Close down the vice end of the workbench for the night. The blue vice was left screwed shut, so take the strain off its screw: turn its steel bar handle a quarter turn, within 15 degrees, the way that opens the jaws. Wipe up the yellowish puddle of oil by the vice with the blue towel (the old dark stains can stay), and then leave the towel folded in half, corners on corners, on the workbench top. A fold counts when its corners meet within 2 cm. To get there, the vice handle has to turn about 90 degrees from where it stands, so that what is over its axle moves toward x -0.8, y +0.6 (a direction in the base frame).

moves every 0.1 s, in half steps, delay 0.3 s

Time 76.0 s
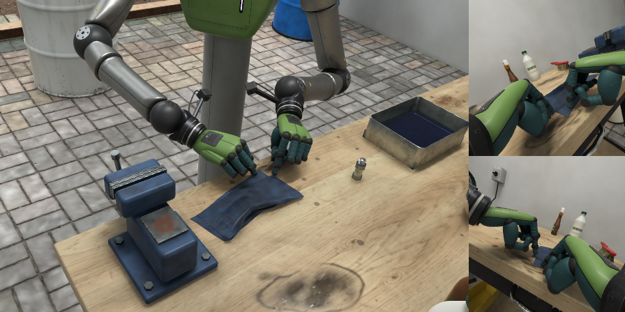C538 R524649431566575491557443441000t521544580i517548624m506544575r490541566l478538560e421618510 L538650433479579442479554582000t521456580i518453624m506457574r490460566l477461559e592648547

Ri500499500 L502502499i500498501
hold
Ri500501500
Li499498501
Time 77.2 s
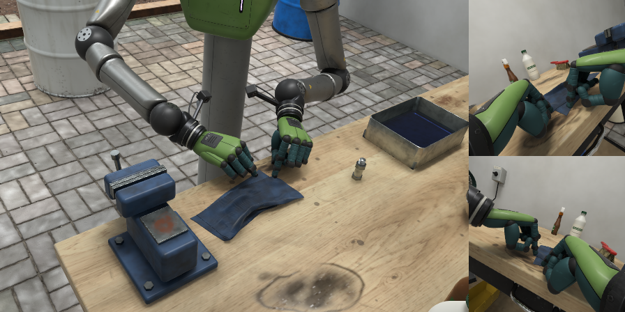C538 R524649431566575491557443441000t521544580i517550625m506544575r490541566l478538560e422619510 L538651432479579442479554582000t521457580i518455624m506457574r490460566l477461559e592649547

Ri500497499 L497506502
Ri500496499 L494506505
L490506507
L487504510
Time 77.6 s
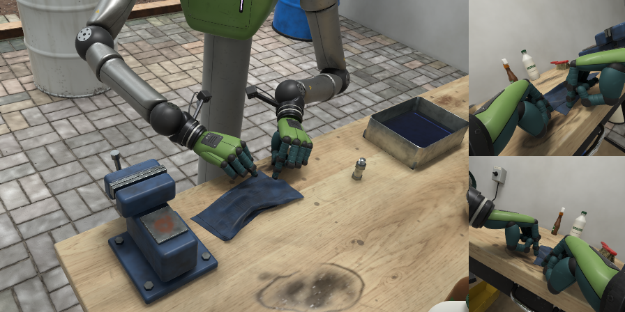C538 R524649431566575491557443441000t521544580i517549625m506544575r490541566l478538560e422619510 L538652432479579442479554581000t521456580i517452624m506457574r490460566l477461559e591649547

L485504514
L484504515
Ri501496498 L484504515
Ri501495498 L485504514i500501500
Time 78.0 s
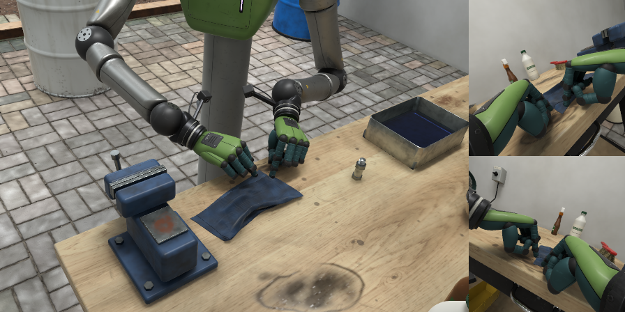C538 R524649431566575491557443441000t521544580i517549625m506544575r490541566l478538560e422619510 L536652433479579442479554581000t521456580i517451625m506457574r490460566l477461559e590649548

L487504512
Ri501494498 L490504510
Ri501493498 L492502506500500500500i500503499
Ri501494498 L495502504
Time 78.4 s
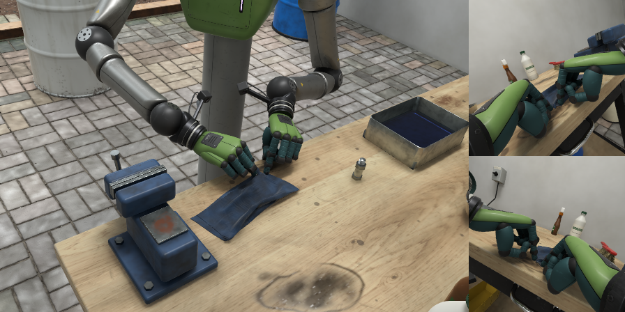C538 R524649431566575491557442441000t521544580i517549625m506544575r490541566l478538560e422619510 L533652436479579442479554581000t521456580i517450625m506457574r490460566l477461559e587650551

L497504502i501504499
Ri500496498 Li501504499
Ri500497499 Li501505498
Ri500498499
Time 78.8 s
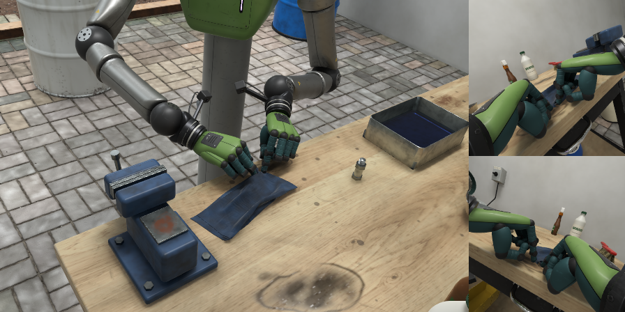C538 R524649431566574491556442441000t521544580i518547624m506544575r490541566l478538560e422619510 L532652437479579442479555581000t521456580i517450625m506457574r490460566l477461559e585650552

L498502501i500505498
R497504500 L498500501i500502499
R497498500i500497499 L500496500e507498492
R497492500 L500490500i501505498
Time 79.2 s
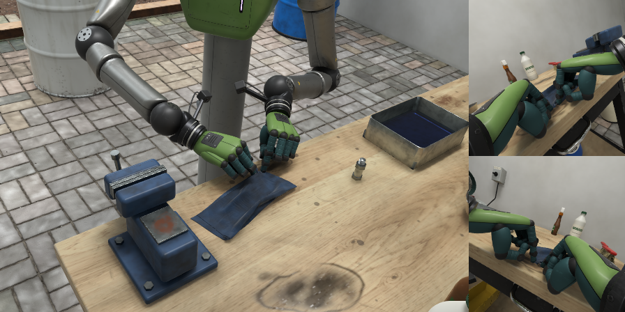C538 R524649431566575491557442441000t521544580i517546624m506544575r490541566l478538560e422619510 L532652437479579442479555581000t521456580i517451625m506457574r490460566l477461559e585650552

R500482500 L500480500i501506498
R500468500i500501500 L498470501i500502500
R496454495498500501500i500502501e478460481 L500458500i500499501
R485446486498502504500e472442476 L507448500500496497500i499496502
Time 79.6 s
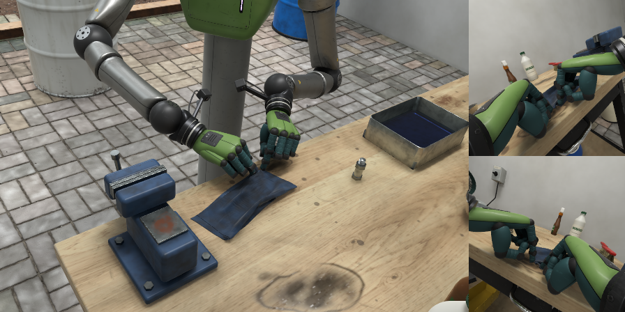C538 R523648431566575491557443441000t521544580i518544623m506544575r490541566l478538560e421618510 L532650437479579442479554581000t521456580i518455623m506457574r490460566l477461559e586650551

R471444472498508507500 L512442499502492496500
R455446456497512510500i499502501 L514444499504490495500
R445450446495514514500 L519448498504488492500e484506459
R440452440495516516500 L522450499504486492500e482506456
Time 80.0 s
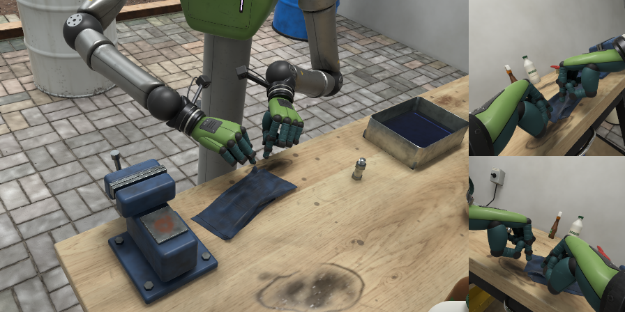C538 R521638429564576489557443441000t521544580i518546624m506544575r490541566l478538560e417610506 L533641437481579442479554581000t521456580i517454624m506457574r490460566l477461559e586651547

R441454441496516515500 L519450498502486493500e475506454
R442454443496516515500 L519450498502486493500
R449458448495516514500 L517456500504488492500
R461468462496512511500 L514468499504490495500
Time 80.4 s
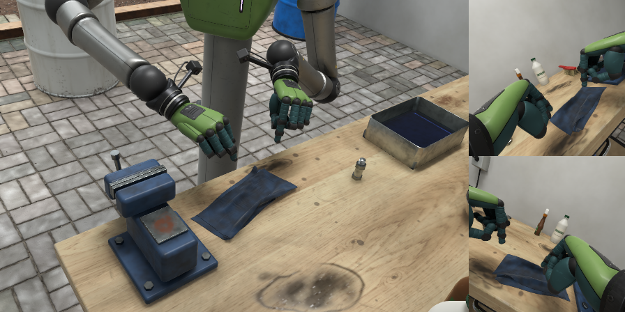C538 R510627417554581480556447436000t521544580i517547624m506544575r490541566l478538560e411592501 L537629437490581443474553580000t521456580i517453624m506457574r490460566l477461559e583652539

R478482477498506507500e501462494 L509480498
R489492488
hold
L500500500
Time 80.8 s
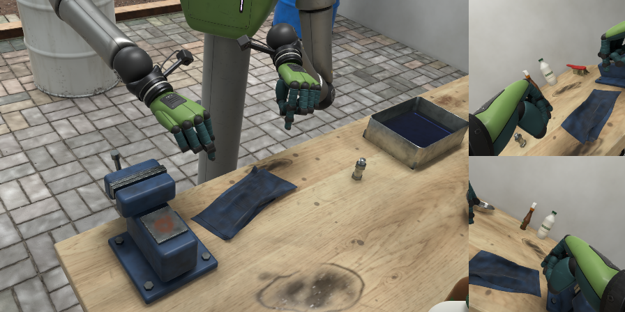C538 R499620407545585473554450432000t521544580i517547624m506544575r490541566l478538560e410577498 L540621437498583444470553579000t521456580i517453624m506457574r490460566l477461559e577653529

hold
L497504500
L492516499498502501500
L483532498498506504500
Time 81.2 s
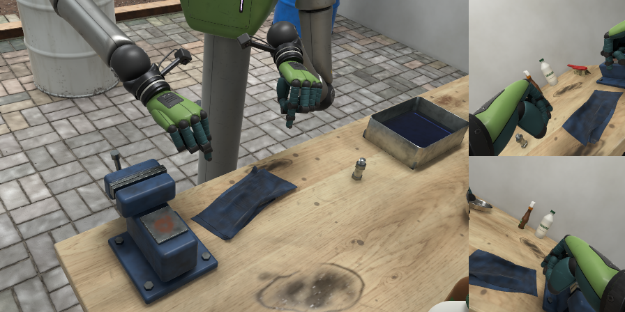C538 R499619406544585472554450432000t521544580i517547624m506544575r490541566l478538560e410575498 L541620437499583444470553579000t521456580i517453624m506457574r490460566l477461559e577653528

L473552498496512505500
L466566498496514508500e526498551
L463570498496516508500
L462572496496516508500
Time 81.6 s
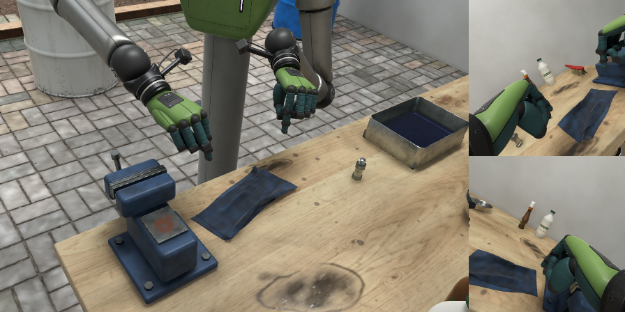C538 R499619406544585472554450432000t521544580i517547624m506544575r490541566l478538560e410575498 L538625436495582443471553580000t521456580i517453624m506457574r490460566l477461559e578653531

L463572498496516508500
L472564499496514508500
L484542499
L494526499
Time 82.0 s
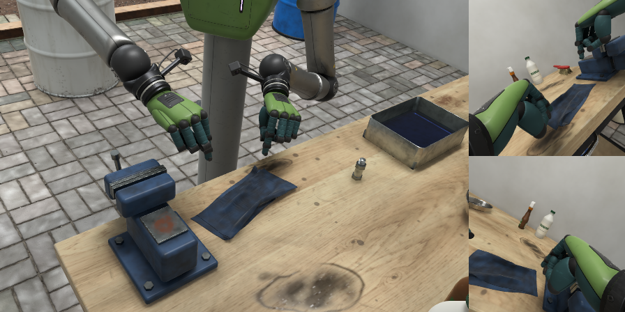C538 R499619406544585472554450432000t521544580i517547624m506544575r490541566l478538560e410575498 L530641436484580442477554581000t521456580i517453624m506457574r490460566l477461559e582652542

L499520498
L503518500e506498505
L504516502
L506512501
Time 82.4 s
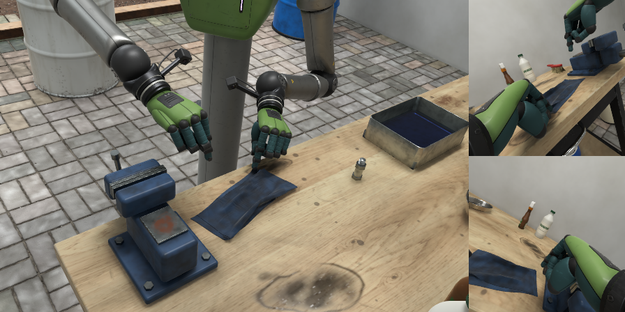C538 R499619406544585472554450432000t521544580i517547624m506544575r490541566l478538560e410575498 L526649436479579442480555581000t521456580i517453624m506457574r490460566l477461559e582652547

L508506501
L512504503
L512504503
L512504503
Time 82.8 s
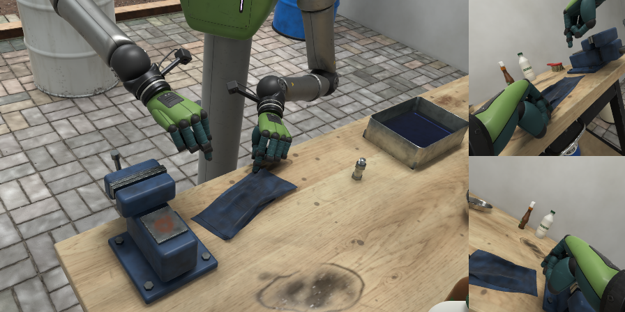C538 R499619406544585472554450432000t521544580i517547624m506544575r490541566l478538560e410575498 L527652436479578442480555581000t521456580i517452625m506457574r490460566l477461559e583651548

L512504503
L512504503
L508504501
L506504501
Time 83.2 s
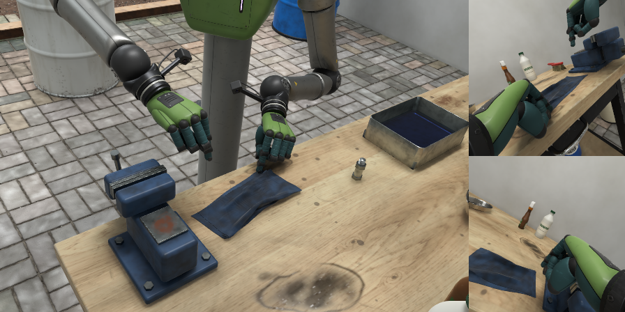C538 R499619406544585472554450432000t521544580i517547624m506544575r490541566l478538560e410575498 L529652437479579442480555581000t521456580i517451625m506457574r490460566l477461559e585651550

Li500502499
hold
hold
L501500502i501504499
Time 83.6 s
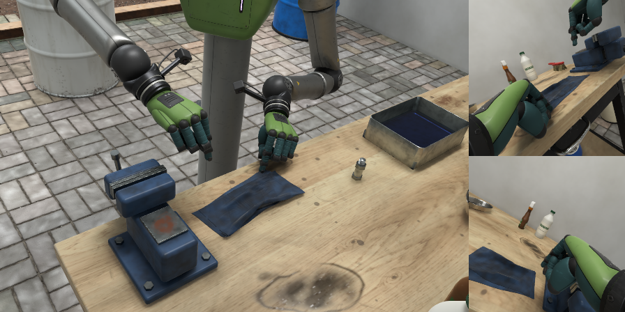C538 R499619406544585472554450432000t521544580i517547624m506544575r490541566l478538560e410575498 L531652437479578442479555581000t521456580i517451625m506457574r490460566l477461559e587650550

L501496502i501503499
L500488500i501504499
L503480500i500502499
L516478501
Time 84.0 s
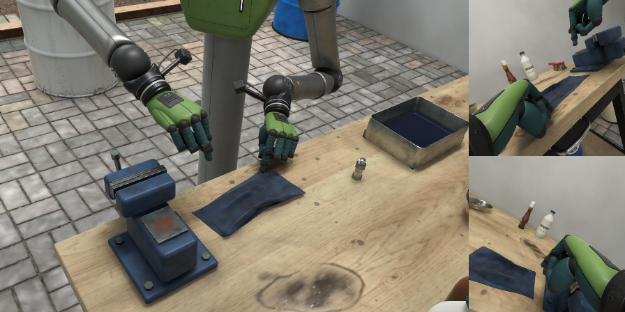C538 R499619406544585472554450432000t521544580i517547624m506544575r490541566l478538560e410575498 L531652437479579442479555581000t521456580i517452625m506457574r490460566l477461559e587650551

L530478500
L540480500t500499500
L541482502e546480498
L533486500
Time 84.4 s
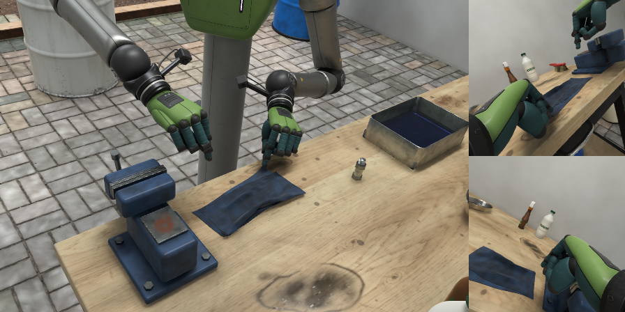C538 R499619406544585472554450432000t521544580i517547624m506544575r490541566l478538560e410575498 L533648437479579442479555581000t521457581i518456623m506457574r490460566l477461559e589650549

L522490499
L510494500
hold
hold
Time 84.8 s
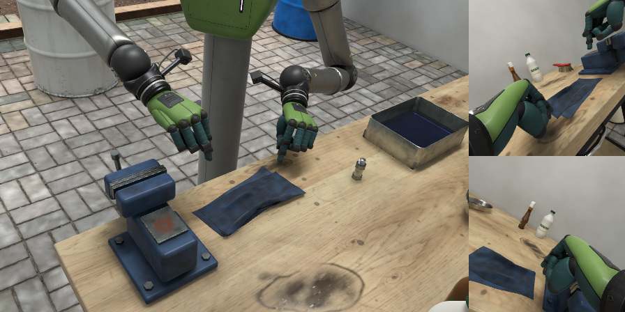C538 R499619406544585472554450432000t521544580i517547624m506544575r490541566l478538560e410575498 L541644437479579442479555581000t521457581i518456623m506457574r490460566l477461559e597646549

hold
R510508510500498497500 L500502500
R521520522502494496500 L499504498
R536536535504490492500 L498506497501502502500
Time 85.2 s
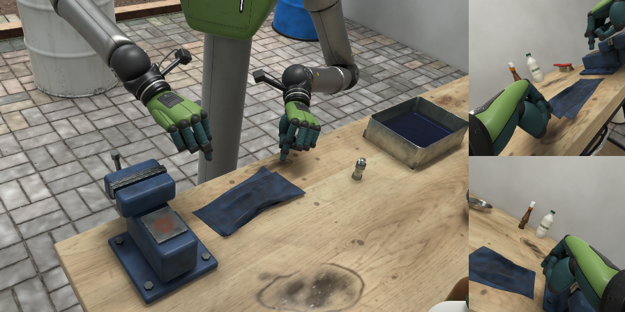C538 R499619406544585472554450432000t521544580i517547624m506544575r490541566l478538560e410575498 L542644437479579442479555581000t521457581i518456623m506457574r490460566l477461559e598645549

R550548547505486486500 L496508495500502503500
R556554555506484485500 L498508494
R556554555505482486500 L496508495
R556552555505482486500 L495508494500502503500
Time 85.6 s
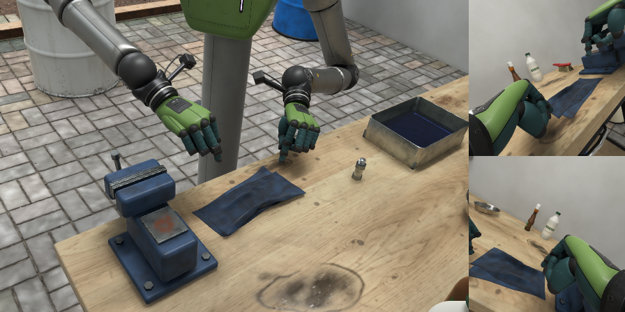C538 R505625412549584477555449434000t521544580i517547624m506544575r490541566l478538560e410581499 L542645437478579442480554582000t521457581i518456623m506457574r490460566l477461559e598645549

R556554555506482485500e532588526 L495510494
R556556555506482485500e539586528 L498508494
R552554549505484486500e542578529 L498508497
R535542534503490490500 L498512497
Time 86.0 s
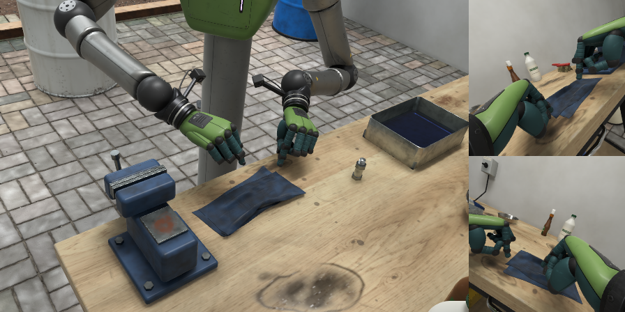C538 R517636424560579487558446439000t521544580i517547624m506544575r490541566l478538560e414601503 L541647436477578442479554581000t521457581i518456623m506457574r490460566l477461559e597646549

R516526515 L499516498
R505520504 L499518498
R503520500 L500518500
R500516500 L500514500
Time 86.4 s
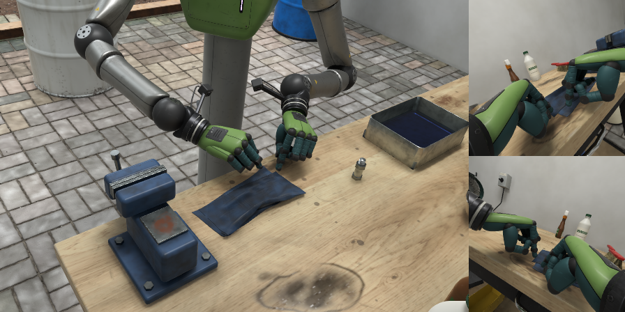C538 R527646433567574496559443443000t521544580i517547624m506544575r490541566l478538560e422617509 L540649435477578442479554581000t521457581i518456623m506457574r490460566l477461559e596646549

R500508500 L500508500
Li500498501
R500506500 L499506498501500502500i499497501
Li499497501
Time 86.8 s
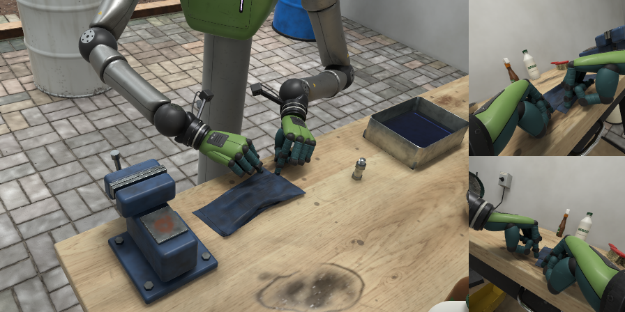C538 R527649434568574496559442443000t521544580i517548625m506544575r490541566l478538560e424620510 L540652435477578442479555581000t521457581i518455623m506457574r490460566l477461559e595647551

Li499496501
L502506499i499496501
Li499496501
L500506500i499495502
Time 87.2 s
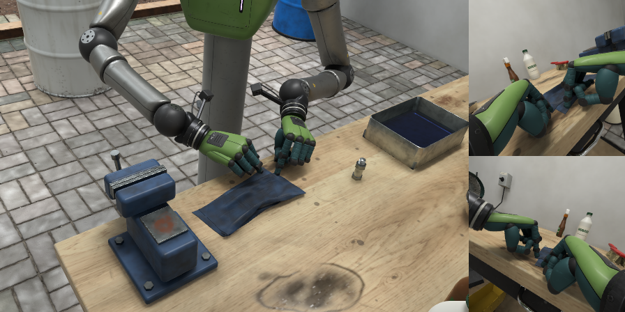C538 R527649434568573495559442443000t521544580i517548625m506544575r490541566l478538560e424620510 L540652435476578442479554581000t521456580i517454624m506457574r490460566l477461559e595647551

L497506502
L492506506
L489504508
L486502511i500502499
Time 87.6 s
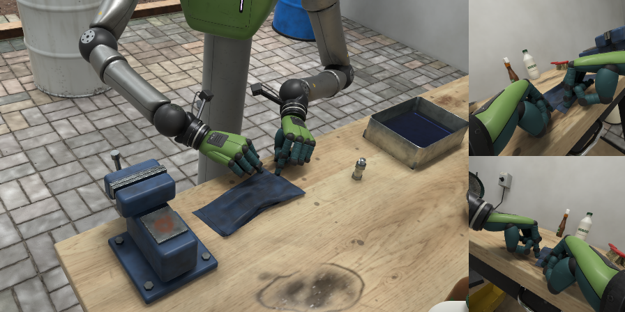C538 R527649434568573495559442443000t521544580i517548625m506544575r490541566l478538560e424620510 L540652435476578442479554581000t521456580i517451625m506457574r490460566l477461559e595647551

L486502511
L486502511i501504499
L488502511i501504499
L488502511i501505499
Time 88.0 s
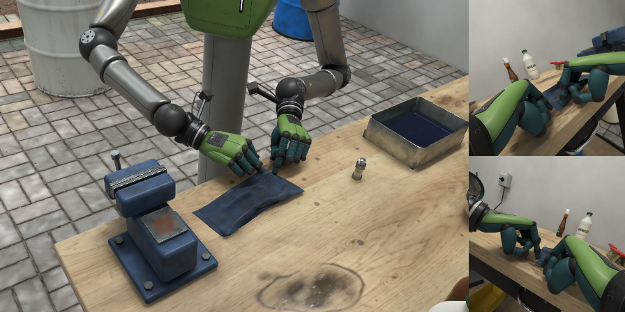C538 R527649434568573496559442443000t521544580i517548625m506544575r490541566l478538560e424620510 L537652437476578442479554581000t521456580i516448626m506457574r490460566l477461559e593647553

L488504511i501505498
L490504507i500506498
L494504505
L497504502i500503499
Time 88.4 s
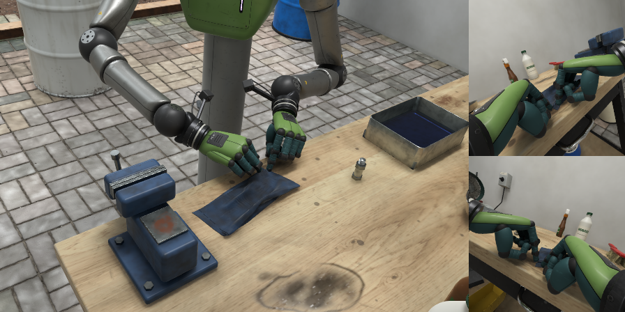C538 R527649434568573496559442443000t521544580i517548625m506544575r490541566l478538560e424620510 L535652439476578442479554581000t521456580i517449626m506457574r490460566l477461559e591648555

Li500503499
hold
hold
L498504501
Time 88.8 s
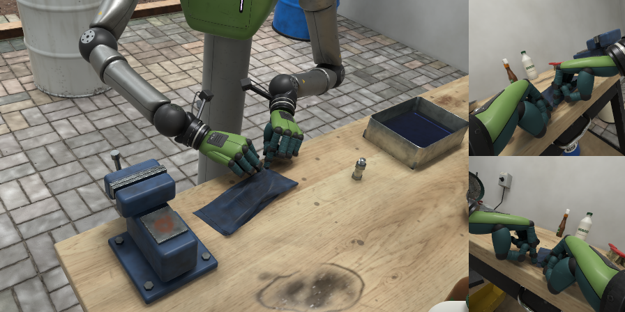C538 R527649434568573496559442443000t521544580i517548625m506544575r490541566l478538560e424620510 L534652440476578442479554581000t521456580i517452625m506457574r490460566l477461559e589648556

Ri500499499 L497504502i501504499e504498499
L494504505
Ri500498499 L492504506
Ri501494498 L492504506i500505498
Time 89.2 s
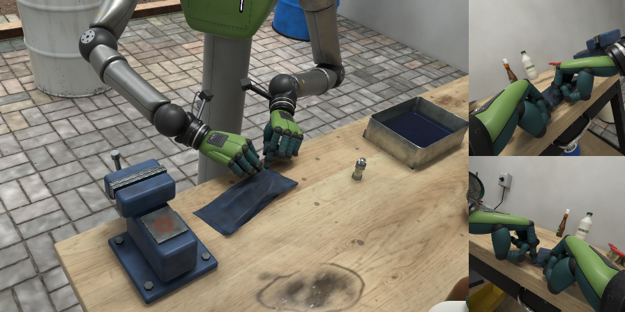C538 R527649434568573496559442443000t521544580i517548625m506544575r490541566l478538560e424620510 L533652441476578442479554581000t521456580i517451625m506457574r490460566l477461559e589648556

Ri501493497 L494504502
Ri502491497
L498504501i501505498
Ri501492497
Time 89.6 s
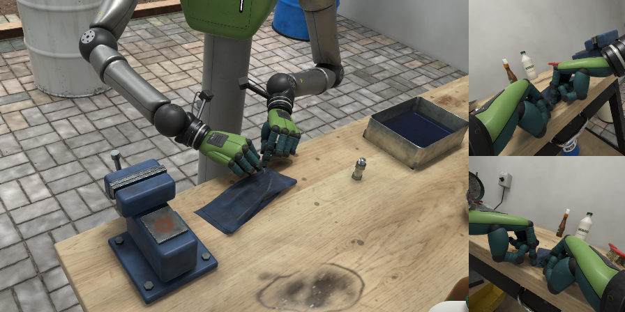C538 R527649434568573495559442443000t521544580i517548624m506544575r490541566l478538560e424620510 L532652442476578442479554581000t521456580i517452625m506457574r490460566l477461559e589649556

Ri500495497
hold
R498506501i501496498 Li500503499
R498502501i501494498
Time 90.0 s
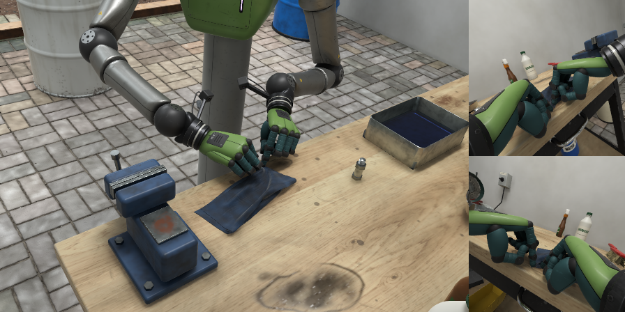C538 R527649434568573495559442443000t521544580i518545623m506544575r490541566l478538560e424620510 L532652442476578442479554581000t521456580i517453624m506457574r490460566l477461559e588649556

R498498501 Li500504499
R497490502 Li501504498
R488470504i501496498
R478452504i500499499 Li500503499
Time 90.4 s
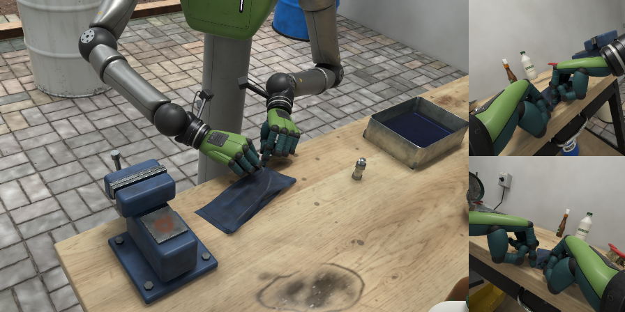C538 R527649434568574495559442443000t521544580i518543623m506544575r490541566l478538560e424620510 L532652442476578442479554581000t521456580i517453624m506457574r490460566l477461559e588649556

R468446491500504503500i499502501e456448485 Li500504499
R461444474498508507500i499505502 Li500502499
R452448456497514512500i499505502 Li500501499
R446452441494518515500
